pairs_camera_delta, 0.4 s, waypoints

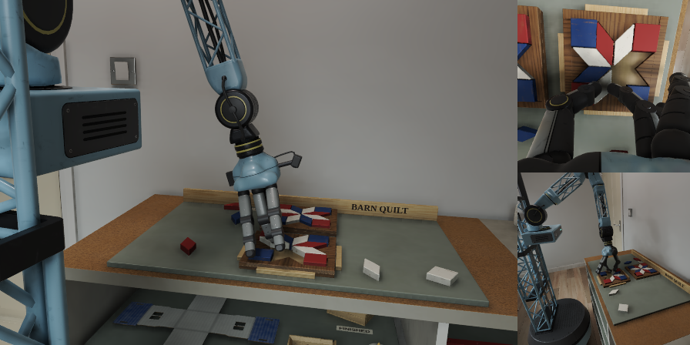R 33 128 981, 28 95 15, -17 20 -96, 8, tips 0 -16 176, 30 114 166, 0 16 178, -30 113 167. Camera 391, 2 -98 -21

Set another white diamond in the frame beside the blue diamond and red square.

position x=+0 y=+0 z=+0 rotation rx=+0.1 ry=+0.0 rz=+0.0 grip=+1 thumb thumb_x=+0 thumb_y=-3 thumb_z=-1 index index_x=+0 index_y=+7 index_z=-6 middle middle_x=+0 middle_y=+0 middle_z=-1 ring ring_x=+0 ring_y=+7 ring_z=-6
